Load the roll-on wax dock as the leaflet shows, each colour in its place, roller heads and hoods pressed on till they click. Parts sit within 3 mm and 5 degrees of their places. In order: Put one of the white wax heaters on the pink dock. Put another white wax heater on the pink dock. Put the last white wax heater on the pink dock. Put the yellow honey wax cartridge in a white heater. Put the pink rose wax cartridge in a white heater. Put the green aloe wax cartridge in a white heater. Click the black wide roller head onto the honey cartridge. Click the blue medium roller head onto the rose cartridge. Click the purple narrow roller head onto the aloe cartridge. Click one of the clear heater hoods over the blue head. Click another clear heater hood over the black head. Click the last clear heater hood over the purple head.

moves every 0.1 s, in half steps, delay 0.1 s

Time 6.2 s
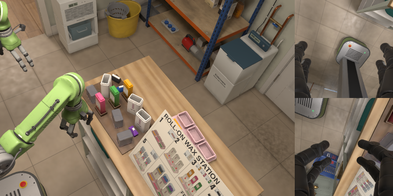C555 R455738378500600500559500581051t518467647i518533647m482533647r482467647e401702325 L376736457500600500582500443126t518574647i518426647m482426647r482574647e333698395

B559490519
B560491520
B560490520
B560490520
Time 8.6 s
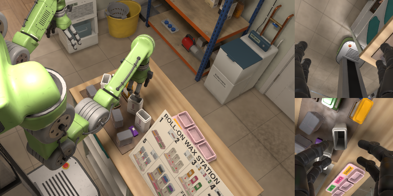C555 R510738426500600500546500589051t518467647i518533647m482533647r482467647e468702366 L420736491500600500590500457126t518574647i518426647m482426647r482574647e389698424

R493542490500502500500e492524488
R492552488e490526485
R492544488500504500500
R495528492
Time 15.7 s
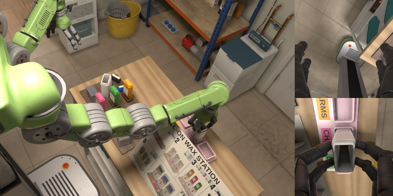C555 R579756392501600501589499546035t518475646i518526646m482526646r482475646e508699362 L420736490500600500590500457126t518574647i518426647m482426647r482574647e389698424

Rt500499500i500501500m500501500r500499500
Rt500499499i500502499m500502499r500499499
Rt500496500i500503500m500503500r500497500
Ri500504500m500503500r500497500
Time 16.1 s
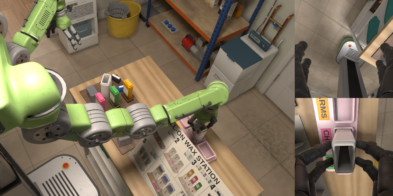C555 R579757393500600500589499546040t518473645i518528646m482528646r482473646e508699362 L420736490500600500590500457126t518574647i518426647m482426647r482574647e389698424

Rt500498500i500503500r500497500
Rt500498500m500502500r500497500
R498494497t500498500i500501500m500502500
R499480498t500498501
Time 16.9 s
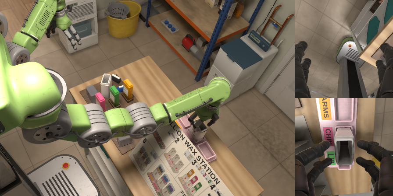C555 R579749393501600501589499546048t518468646i518532646m482532646r482468646e508698362 L420736490500600500590500457126t518574647i518426647m482426647r482574647e389698424

R446460557500492500500t500499500m500501500
R423476569498488501500
R410486571498486501500
R399494561499486503500
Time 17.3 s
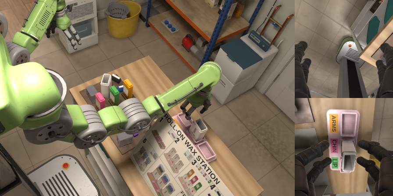C555 R567742404501600500586499552051t518467647i518533647m482533646r482467647e503699366 L420736490500600500590500457126t518574647i518426647m482426647r482574647e389698424

R391498545499486503500
R387500524499486503500
R383502505499484503500
R383504486499484503500
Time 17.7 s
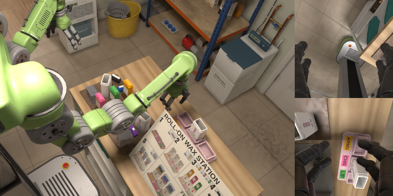C555 R545742413501600501580499560051t518467647i518533647m482533646r482467647e489705368 L420736491500600500590500457126t518574647i518426647m482426647r482574647e389698424

R387508469498486501500
R397514460498488501500
R415524458499490503500
R443530468498494504500
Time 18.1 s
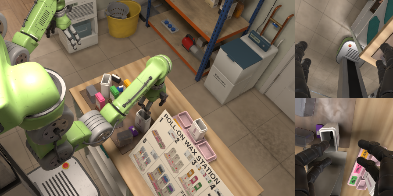C555 R523743407502600501574498567051t518467647i518533647m482533646r482467647e471710359 L420736490500600500590500457126t518574647i518426647m482426647r482574647e389698424

R470530479498496504500
R489520490
R497510495
hold
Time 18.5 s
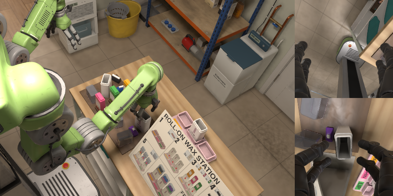C555 R517748403500600500572500569051t518467647i518533647m482533646r482467647e465714354 L420736491500600500590500457126t518574647i518426647m482426647r482574647e389698424

hold
hold
hold
hold
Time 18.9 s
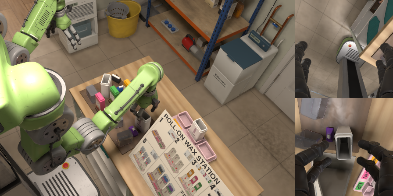C555 R517749403500600500572500569051t518467647i518533647m482533646r482467647e465714354 L420736490500600500590500457126t518574647i518426647m482426647r482574647e389698424

R501500497
hold
hold
hold
R499518498
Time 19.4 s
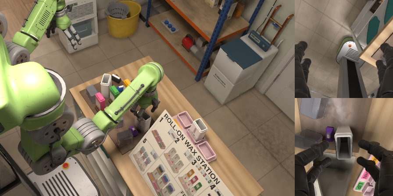C555 R517749403500600500572500569051t518467647i518533647m482533646r482467647e465714354 L420736491500600500590500457126t518574647i518426647m482426647r482574647e389698424

R501538497e495522496
R501548497e494520494
R499542498e493514493
R499524498
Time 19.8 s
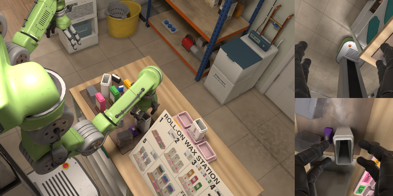C555 R517755403500600500572500569051t518467647i518533647m482533646r482467647e464717353 L420736490500600500590500457126t518574647i518426647m482426647r482574647e389698424

R499508498
hold
hold
Rt500503500i500497500m500498500r500503500
Rt500508500i500491500m500492500r500509500
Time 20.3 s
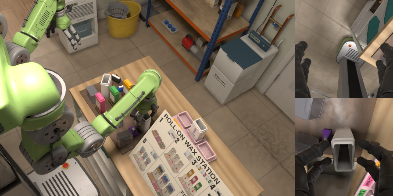C555 R517758403500600500572500569051t518467647i518533647m482533646r482467647e464718352 L420736490500600500590500457126t518574647i518426647m482426647r482574647e389698424

Rt500512500i500487500m500488500r500512500
Rt500502500i500497499m500499500r500502499
Rt500510497i500484495m500485496r500515495
Rt500523491i500466485m500468486r500533485
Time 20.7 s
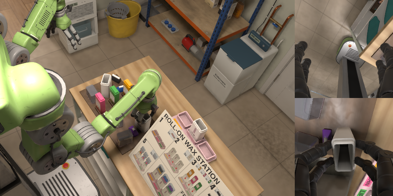C555 R518758403500600500572500569037t518474647i518527648m482527647r482473647e464718352 L420736491500600500590500457126t518574647i518426647m482426647r482574647e389698424

Rt500535483i500453473m500454474r500547473
Rr500546474
R499494498t500533484
R497478499t500532484r500544475
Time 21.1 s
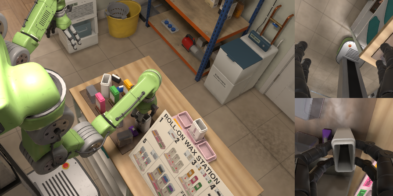C555 R518759403500600500572500569033t518476646i518525646m482525646r482476646e464718352 L420736491500600500590500457126t518574647i518426647m482426647r482574647e389698424

R500458500m500455475
R513434506
R528418513500502500500
R551414524500506500500
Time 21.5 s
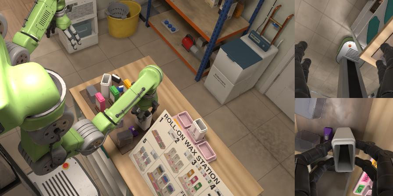C555 R518751403500600500572500569033t518476646i518525646m482525646r482476646e465714354 L420736490500600500590500457126t518574647i518426647m482426647r482574647e389698424

R573424531500506500500
R591436533500508500500
R599448531502508499500
R607458521501510497500
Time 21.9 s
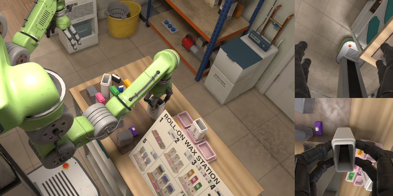C555 R532736410499600500575501566033t518476646i518525646m482525646r482476646e478700363 L420736491500600500590500457126t518574647i518426647m482426647r482574647e389698424

R611464509501510497500
R613468493502512499500
R609470476503512498500
R604470454502512496500
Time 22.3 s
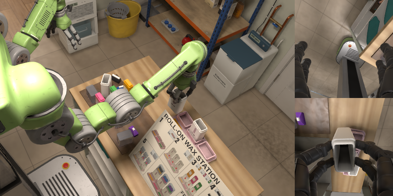C555 R555728413499600499580502560033t518476646i518525646m482525646r482476646e496691371 L420736491500600500590500457126t518574647i518426647m482426647r482574647e389698424

R595470437502512496500
R584476421501512497500
R573482407501512497500
R560494398501510497500
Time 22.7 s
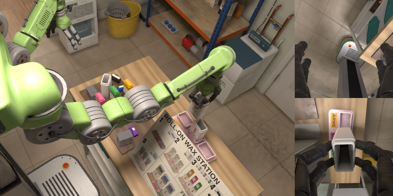C555 R575723402499600500585501553033t518476646i518525646m482525646r482476645e510683368 L420736490500600500590500457126t518574647i518426647m482426647r482574647e389698424

R549504396501508497500
R537520407501508497500
R527534418499506498500
R517550441500504500500
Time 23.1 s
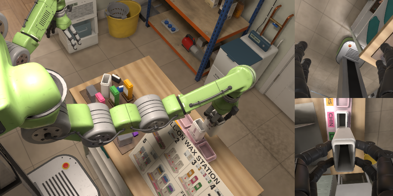C555 R587724382500600500588500548033t518476646i518525646m482525646r482476645e516683358 L420736490500600500590500457126t518574647i518426647m482426647r482574647e389698424

R508562461500504500500
R501574483
R497578495
R496566501
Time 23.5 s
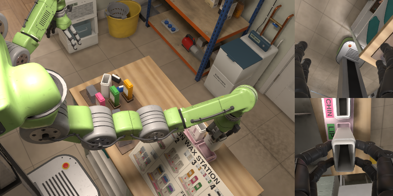C555 R590737372499600500589501545033t518476646i518525646m482525646r482476645e516689354 L420736490500600500590500457126t518574647i518426647m482426647r482574647e389698424

R496544501
R496520501
hold
hold
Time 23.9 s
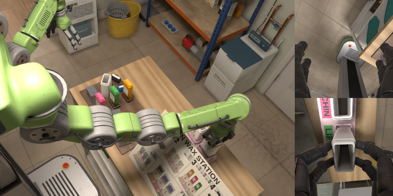C555 R590748372499600500589501545033t518476646i518525646m482525646r482476645e515693353 L420736490500600500590500457126t518574647i518426647m482426647r482574647e389698424

hold
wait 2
R497496502
hold
Re496462501
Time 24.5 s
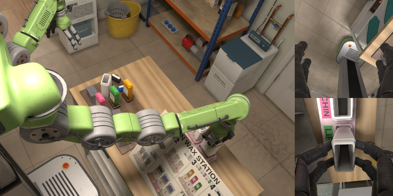C555 R590748373500600500589500545033t518476646i518525646m482525646r482476645e515693353 L420736490500600500590500457126t518574647i518426647m482426647r482574647e389698424

Re496462501
Re496462501
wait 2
R494506499
R494518499502500499500
R494526499
R496526498
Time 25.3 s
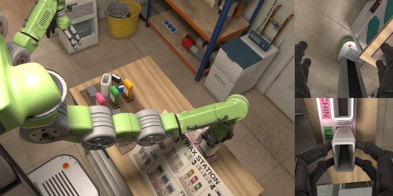C555 R589750373500600501589500545033t518476646i518525646m482525646r482476645e515694353 L420736490500600500590500457126t518574647i518426647m482426647r482574647e389698424

R496526498
R497524499
R497514499
hold
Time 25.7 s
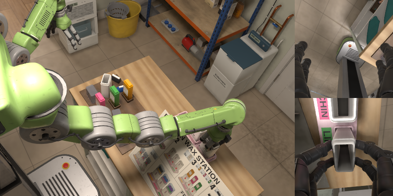C555 R589756373500600501589500545033t518476646i518525646m482525646r482476645e514696353 L420736490500600500590500457126t518574647i518426647m482426647r482574647e389698424

hold
R497500499
Rt500525489i500463482m500464483r500535484
Rt500509497i500486496m500487496r500513496
Rt500499500i500500501m500500501r500500501
Rt500499500i500501500m500501500r500499500
Rt500499500i500501500m500501500r500499500
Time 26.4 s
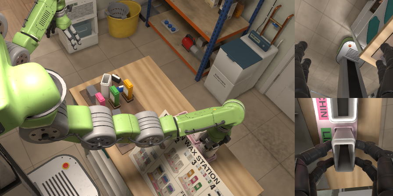C555 R589756373500600501589499545037t518474646i518526647m482527646r482474646e514696353 L420736490500600500590500457126t518574647i518426647m482426647r482574647e389698424

R497502499t500499500i500502500m500502500r500499500
Rt500496500i500505500m500504500r500496500
Rt500494500i500506499m500505500r500494500
Ri500504499
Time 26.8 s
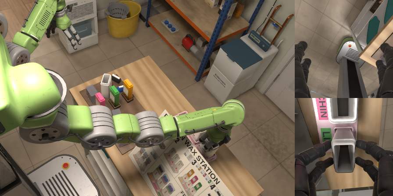C555 R589757373500600501589500545043t518471646i518530647m482530646r482472646e514696353 L420736490500600500590500457126t518574647i518426647m482426647r482574647e389698424

Ri500502500
R497494499t500500501
R497480499
R497460499
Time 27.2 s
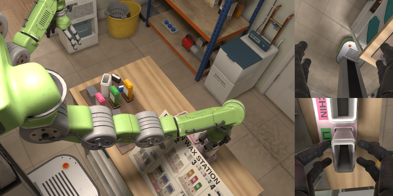C555 R589756373500600501589500545050t518467646i518533646m482533646r482467646e514696353 L420736490500600500590500457126t518574647i518426647m482426647r482574647e389698424

R497442499
R496428498t500499500i500501500
R497406499
R497390499
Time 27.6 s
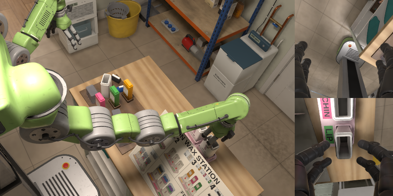C555 R589744373501600501589499545050t518467647i518533646m482533646r482467646e514694353 L420736490500600500590500457126t518574647i518426647m482426647r482574647e389698424

R496384501
R492388503498498501500
R482400509498492501500
R470414517498484501500
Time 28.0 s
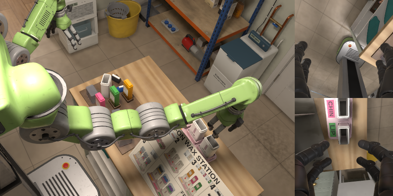C555 R589721373501600501589499546051t518467647i518534646m482533646r482467646e517684354 L420736490500600500590500457126t518574647i518426647m482426647r482574647e389698424

R454436528498474501500
R440454537498466501500
R432474542499460503500
R430486543499458503500
